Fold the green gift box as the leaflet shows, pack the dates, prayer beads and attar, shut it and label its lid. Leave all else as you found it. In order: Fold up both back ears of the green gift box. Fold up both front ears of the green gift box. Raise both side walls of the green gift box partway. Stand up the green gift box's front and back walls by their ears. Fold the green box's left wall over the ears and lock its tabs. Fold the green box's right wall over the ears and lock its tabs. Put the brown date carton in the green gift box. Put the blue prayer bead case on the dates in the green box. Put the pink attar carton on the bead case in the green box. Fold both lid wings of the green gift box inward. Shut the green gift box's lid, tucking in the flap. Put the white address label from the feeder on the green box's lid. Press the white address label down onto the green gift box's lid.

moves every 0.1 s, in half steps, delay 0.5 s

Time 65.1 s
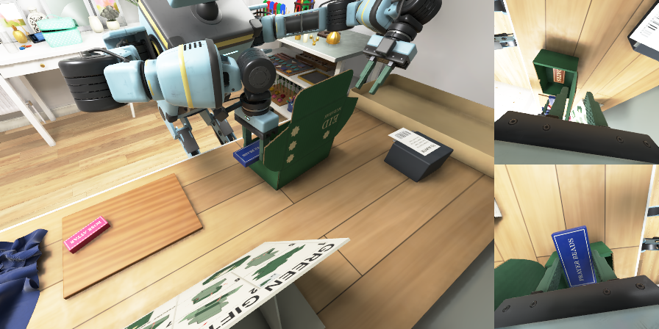C544 R503601368500600500438500579054e423546358 L578575401456584468561502421032e581546491

R536568527
R519566513
R507554506
R503536501500500500515
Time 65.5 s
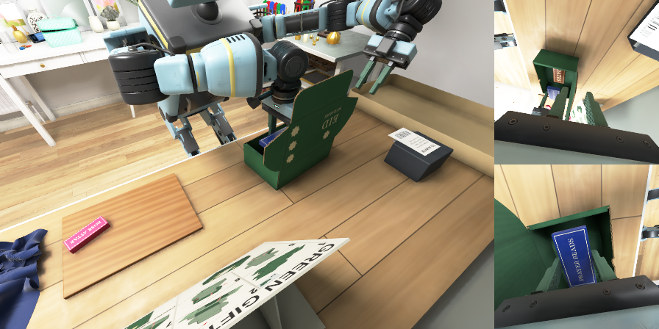C544 R520602382500600500438500579054e442546365 L578575401456584468561502421032e581546491

R500518500
R499506498
hold
hold
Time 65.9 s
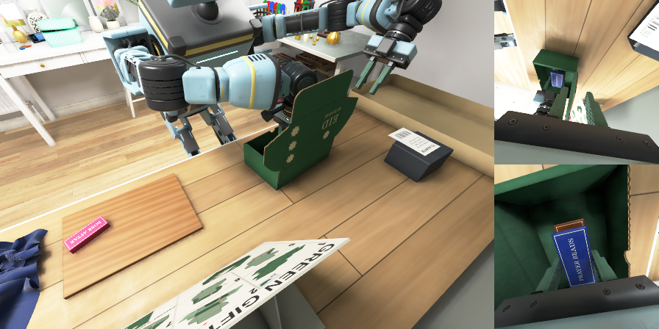C544 R527616387500600500438500579054e452552369 L578575401456584468561502421032e581546491

hold
hold
hold
R494454496
R485410491
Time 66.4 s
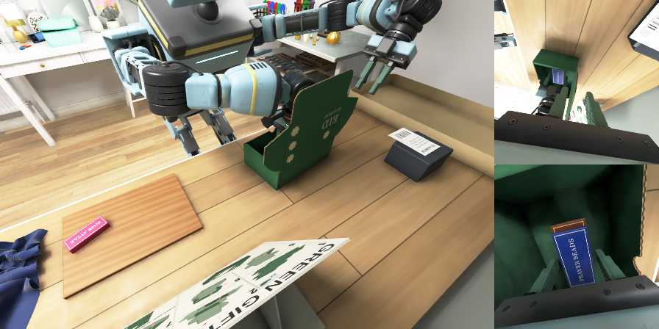C544 R527620387500600500438500578069e453555369 L578575401456584468561501421032e581546491

R465408476
R443434462
R427464445
R418490436500500500500e411490463
R415500433
R413500434
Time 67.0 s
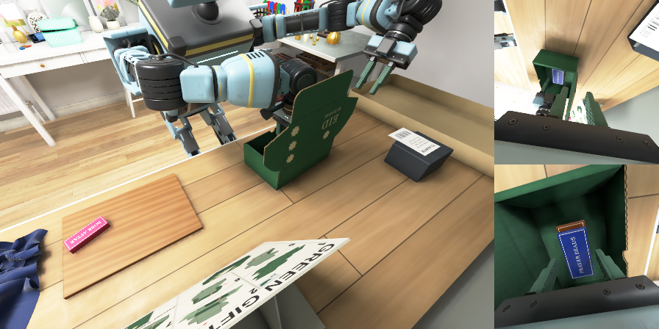C544 R526610386500600500438500579069e451550368 L578575401456584468561502421032e581546491

R414500436
R414500436
R410502437e410504490
R408502441
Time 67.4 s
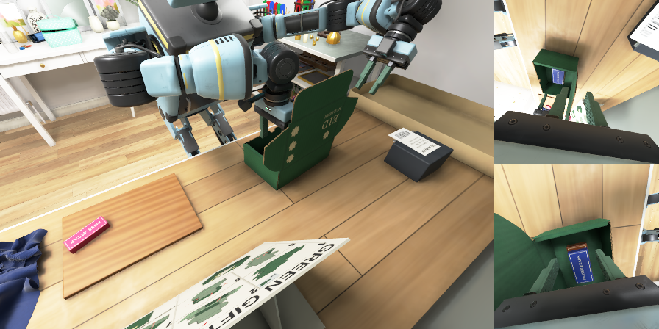C544 R511601375500600500438501579069e434545361 L578575401456584468561502421032e581546491

R406502448500498500500
R403504454500496500497
R400504457498492501500
R400504457498492501500
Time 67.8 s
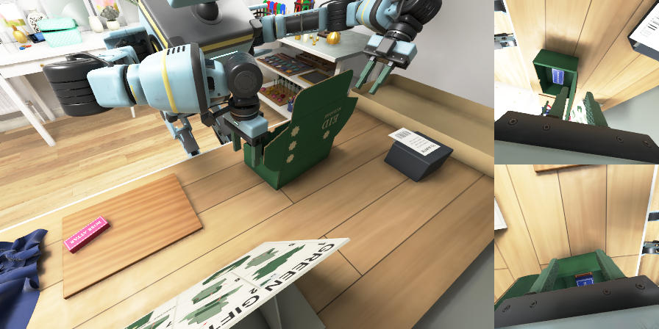C544 R492601361500600500438500579069e414547356 L578575401456584468561501421032e581546491

R402504458501492502500e416510523
R401504459501492502500
R401504459500492500500
R400504457500492500500
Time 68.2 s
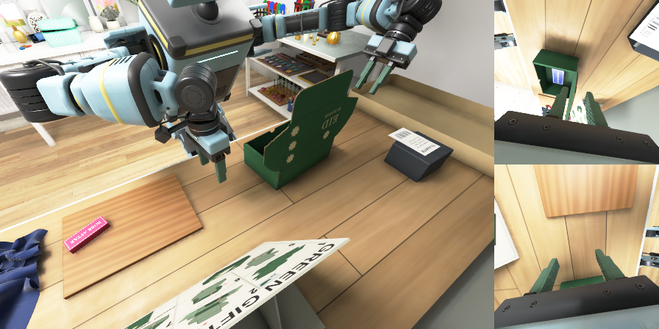C544 R471601349501600500437500578066e393549356 L578575401456584468561502421032e581546491

R402504457500492500500
R401504459500492500500
R401504459498492501500
R400506457499492503500
